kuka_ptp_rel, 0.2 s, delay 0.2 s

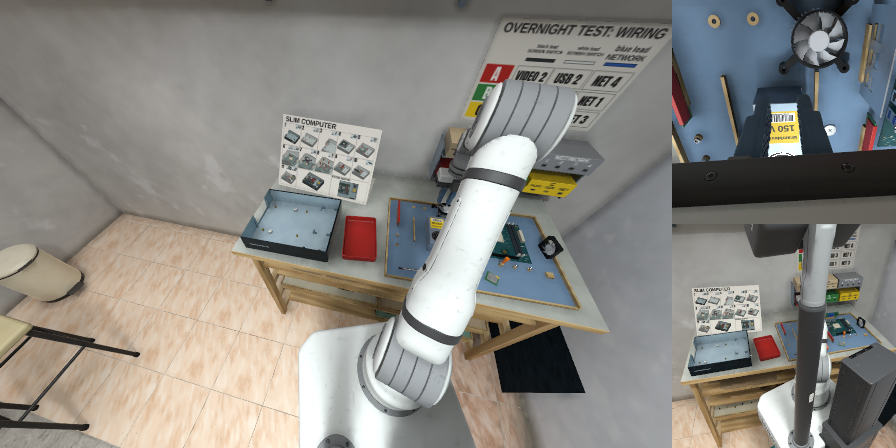R joints 34 34 92 0 53 -18, 538 -320 972, 0 1 -100, -28 -96 0, 22. Torso joints 505. Base. Camera 0 141 1536, 64 -8 -76, -12 -99 0

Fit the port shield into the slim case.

PTP_REL {A1 2.92, A2 2.16, A3 -3.62, A4 -0.14, A5 1.36, A6 -2.46}
